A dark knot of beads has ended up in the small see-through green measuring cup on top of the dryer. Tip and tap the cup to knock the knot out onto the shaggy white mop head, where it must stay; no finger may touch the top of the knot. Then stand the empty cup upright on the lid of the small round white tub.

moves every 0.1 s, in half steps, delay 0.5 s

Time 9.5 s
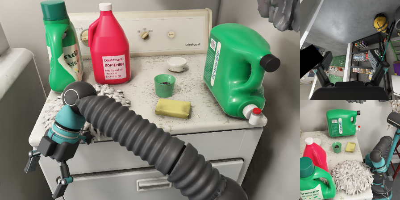C535 R433619331457579457581513443096e536610313

hold
R510488506504498504500
R524470514512494510500
R540452527520490516500
R553442543526486520500
R563438557528484524500
R567438567530482526500
R569444577532482525500
R569450581534482523500
R569458585536484521500
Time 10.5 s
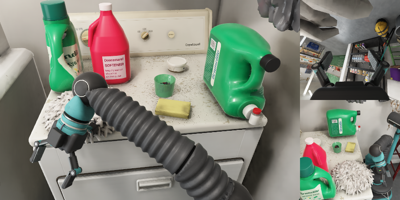C535 R441610337452580464583529452096e539610310

R571464587538484519500
R575468587540486515500
R579474587542490513500
R583478585546492507500
R585480581550494503500
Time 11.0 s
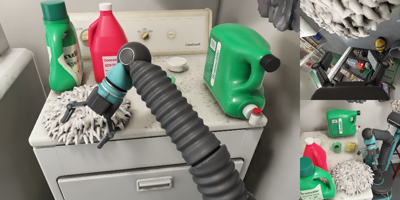C535 R459596357438576478579558478096e540610307

R587484581552496497500
R593488578554498491500
R595492578554500483500
R597494576556502477500
R593500574556502471500
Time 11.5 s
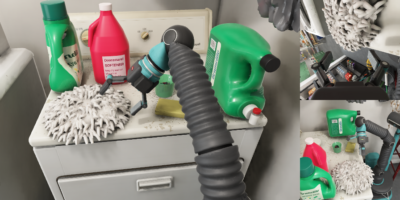C535 R482588381432573505572567515096e537610307

R587504573555502465500
R569508567549502463500
R551510557541500463500
R531512545532498469500
R517512536524498476500
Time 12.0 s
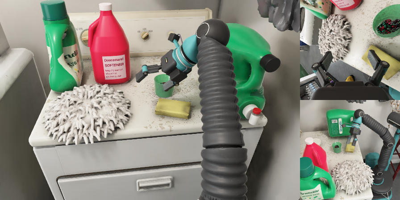C535 R507586400445573540582539543096e535610307

R506508522514498486500
R500504510506500494500
R500502504
hold
hold
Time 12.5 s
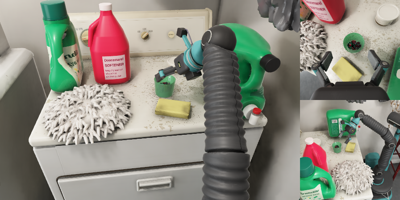C535 R517589412462570560586504550096e535610303

R496518508502496500500
R492538518502494500500
R486548526500494500500
R482546530
R482540530500498500500
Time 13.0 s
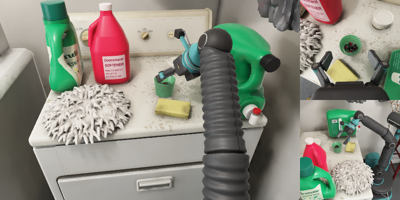C535 R517589414464570562586500551096e535610303

R484532526
R488524520
R490518514
R494508508
hold
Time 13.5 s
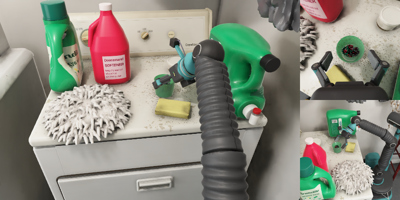C535 R513601421461569561584500554096e535610302

R500500500
R500500500500500500460
R500500500500500500460
R500500500500500500460
hold
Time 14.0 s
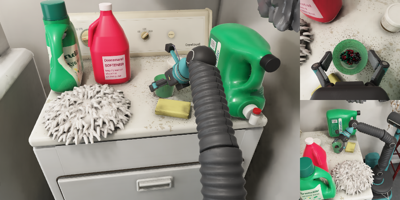C535 R511604424461569561584500554096e535610304

R500500500500500500460
R500500500500500500490
R500500500500500500490
R500500500500500500490
hold
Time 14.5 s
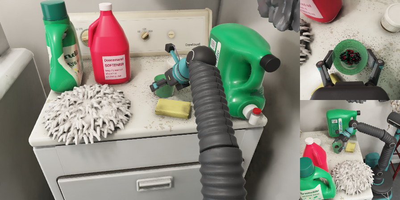C535 R511604424461569561584500554073e535610303

hold
hold
hold
hold
hold
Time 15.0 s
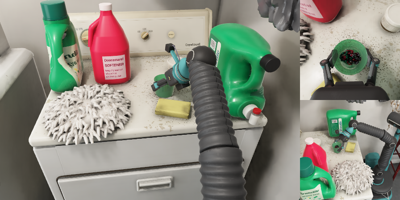C535 R511604424461569561584500554073e535610303

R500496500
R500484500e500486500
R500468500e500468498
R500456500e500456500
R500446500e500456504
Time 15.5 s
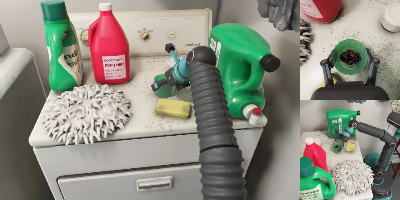C535 R511604424461569561584500554073e535610303

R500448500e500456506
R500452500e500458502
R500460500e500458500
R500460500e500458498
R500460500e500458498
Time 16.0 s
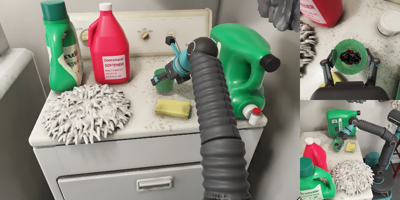C535 R511593424461569561584500554074e535602304

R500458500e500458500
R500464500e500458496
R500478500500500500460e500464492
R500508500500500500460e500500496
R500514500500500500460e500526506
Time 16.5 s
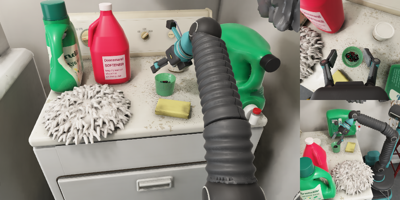C535 R511582424461569561584500554073e535591304

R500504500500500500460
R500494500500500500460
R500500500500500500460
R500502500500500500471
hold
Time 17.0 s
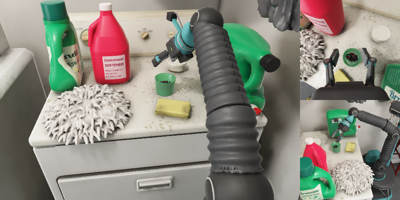C535 R511581424461569561584500554061e535587304

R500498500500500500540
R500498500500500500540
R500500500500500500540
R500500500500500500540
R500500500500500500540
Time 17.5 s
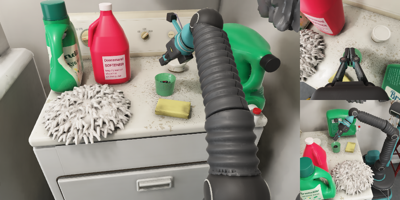C535 R511580424461569561584500554000e535588304

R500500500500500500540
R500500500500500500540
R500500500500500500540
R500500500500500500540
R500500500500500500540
